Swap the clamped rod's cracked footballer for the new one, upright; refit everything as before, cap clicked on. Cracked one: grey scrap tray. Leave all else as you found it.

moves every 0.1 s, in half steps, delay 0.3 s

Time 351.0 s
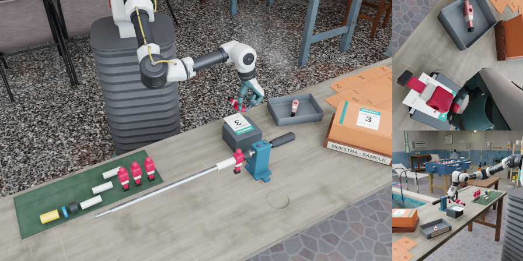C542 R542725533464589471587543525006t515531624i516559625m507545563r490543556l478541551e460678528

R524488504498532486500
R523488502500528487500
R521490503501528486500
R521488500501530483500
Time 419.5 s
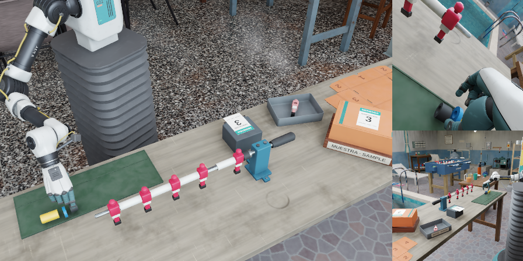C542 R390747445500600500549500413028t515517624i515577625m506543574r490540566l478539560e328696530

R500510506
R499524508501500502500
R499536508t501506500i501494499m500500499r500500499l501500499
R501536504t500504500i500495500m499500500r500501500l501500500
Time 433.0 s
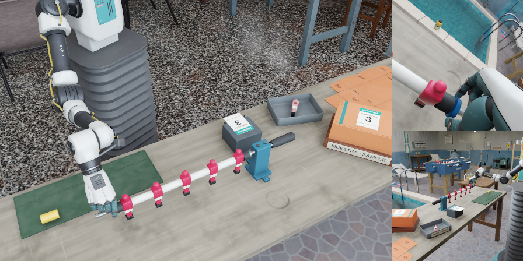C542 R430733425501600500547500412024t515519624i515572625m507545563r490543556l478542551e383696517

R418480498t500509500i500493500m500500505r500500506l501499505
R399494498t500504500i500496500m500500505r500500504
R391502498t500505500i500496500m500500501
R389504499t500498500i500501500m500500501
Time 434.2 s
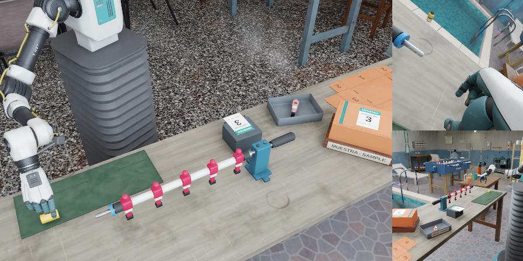C542 R381730423500600500546500411027t515518624i515576625m506544574r490540566l479539559e330685517

R481554542
R487540532
R493520516
hold
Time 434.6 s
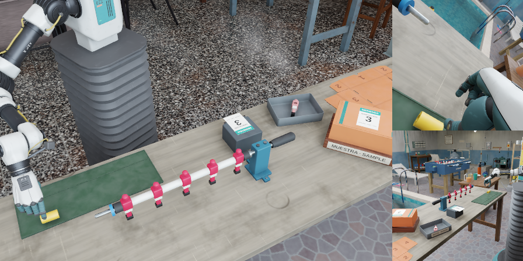C542 R372743432500600500544500410027t515518624i515576625m506544574r490540566l479539559e320683523

R501498502
hold
hold
hold
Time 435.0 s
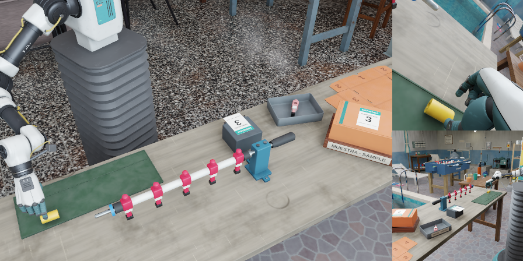C542 R371748435500600500544500410027t515518624i515576625m506544574r490540566l479539559e320683525

hold
R503496500
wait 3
R498510510
R496522514500498500500
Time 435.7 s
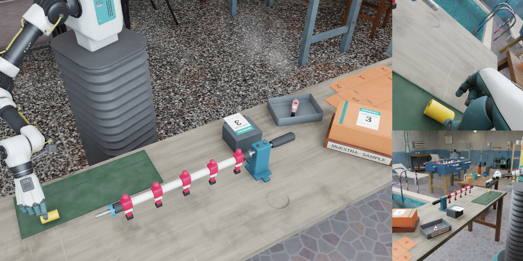C542 R371748434500600500544500410027t515518624i515576625m506544574r490540566l479539559e320684525

R496536514t501507499i501493499m500500499r500500499
R500538506t500505500i500496500m499500500r500501500
R503534503i500496500
R503524503t499502501i499498501m500500501r500500501
R501512502t500503500i500497500
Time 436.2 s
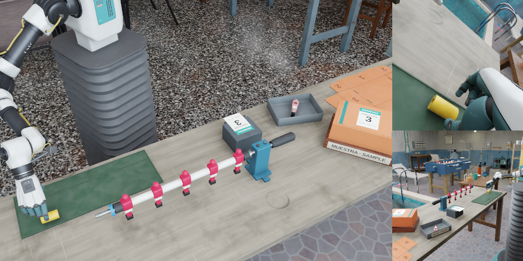C542 R370753436500600500545500411022t515521624i515573625m506544574r490540565l479539559e322688527

R500504503t500504500i500496500
Rt500505500i500495500
R500498503
Rt500504500i500498500
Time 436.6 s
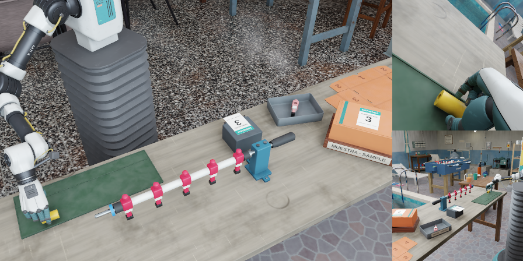C542 R371758436500600500545500411017t515524624i515570625m506543574r490540566l479539559e324691528

Rt501506498i501493498m500500499r500500499
Rt502517494i503482494m500500497r500500497l500500498
R501486502t503527490i505472489
R503464500t503529489i505471488m500500497r500500497l501500497
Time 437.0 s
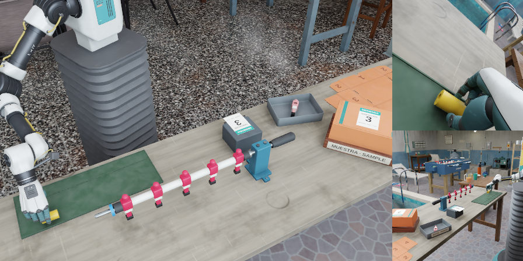C542 R370758436500600500545500411013t515528624i515567625m506543574r490540566l479539559e324691528

R512444495m500500497r500500497
R525432487t507528489m500500497r500500497l501501498
R543434474i505473489m500500497r500500497l500500498
R559448461m500500497r500500497l500500498
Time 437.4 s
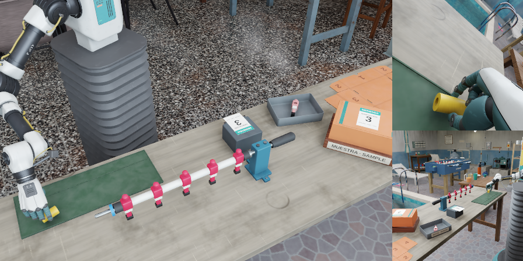C542 R371753436500600500545500411011t513529624i515565625m506544570r490540563l479539556e322688527

R571462454
R577468451501498502500t503528489m500500497r500501497l500501498
R578470450
R579470452t506528489i498472488m500500497l500501498
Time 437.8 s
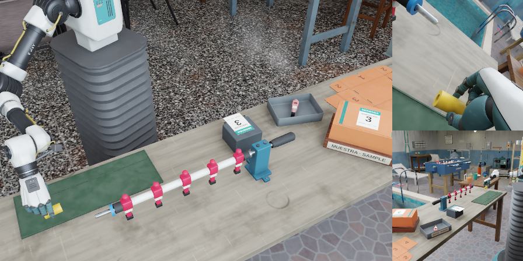C542 R381743429500600500545500411010t515529624i521565625m506544567r491540559l479539554e332691522

R575470453
R572468455t509528489m500501498r499501499l500501499
R561472464
R550480479
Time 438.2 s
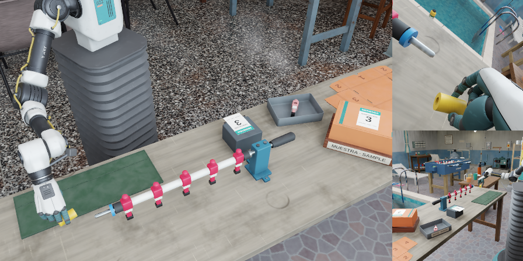C542 R397738419500600501546501411010t514530624i520565625m506544564r491541557l479541552e357694515

R530488493r500502499
hold
R503494503
hold
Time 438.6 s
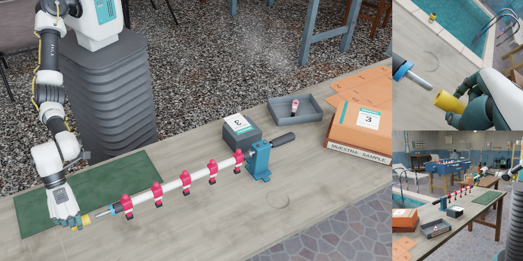C542 R407734413499600501546501411011t518529624i519565625m506545563r490542556l478541551e371691510

hold
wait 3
R498494504
hold
hold
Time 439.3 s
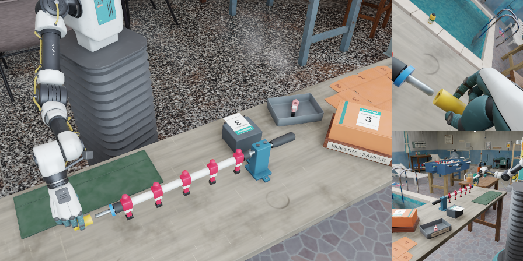C542 R407734413499600500546501411011t518529624i519565625m506545563r490543556l478541551e372691510

hold
R511496509
R521494516498498501500
R531494521
R532494520
R541496523
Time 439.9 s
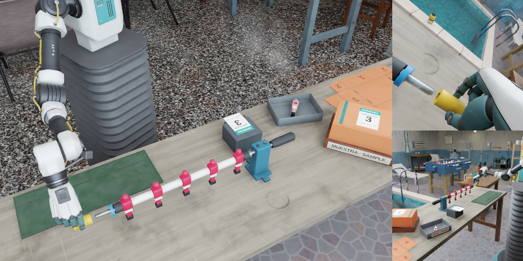C542 R408734414500600501546501411011t518529624i519565625m506545563r490543556l478541551e372692511

R545496525
R543496527
R535494520
R531494518
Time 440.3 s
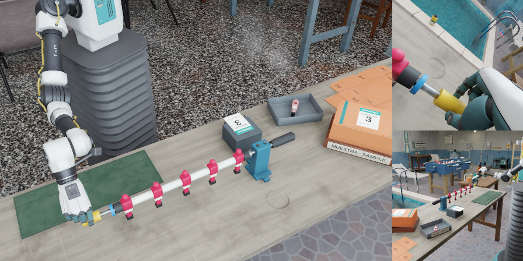C542 R415734417499600500546500411011t518529624i519565625m506545563r490543556l478541551e376694513

R528494518
R536494522
R539494525
R538494523t503528489
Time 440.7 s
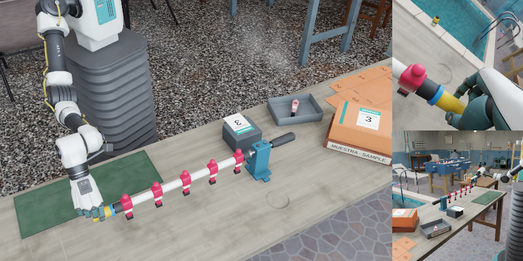C542 R421734420498600500546500411011t516529624i518566625m506545563r490543556l478541551e379696515

hold
hold
hold
hold
